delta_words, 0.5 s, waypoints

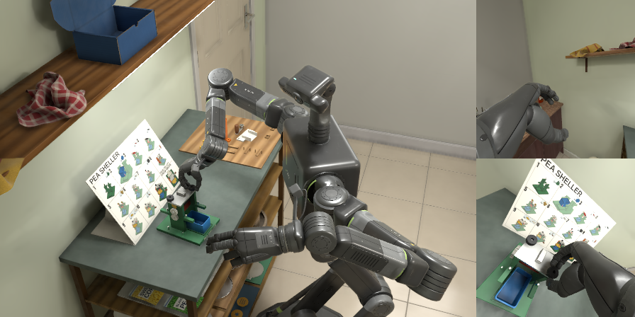R -211 1216 1481, 1 100 0, -88 1 47, 27, tips 15 26 124, 23 67 125, 6 67 125, -10 41 64, -21 38 57. L -62 875 848, -67 65 35, 73 50 47, 61, tips 15 -8 124, 24 -85 125, 6 -85 125, -10 -40 66, -21 -39 59. Base. Camera 1382, -2 59 80, 100 3 0

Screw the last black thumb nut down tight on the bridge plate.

R right 1 away 1 ccw 58 tipleft 1 close 1t500500500i500499500m500499500r500499501l500501502 L right 1 up 1 away 2 tipaway 0 open 1t500500500i500500500m500500500r500500500l500500500 B500500500
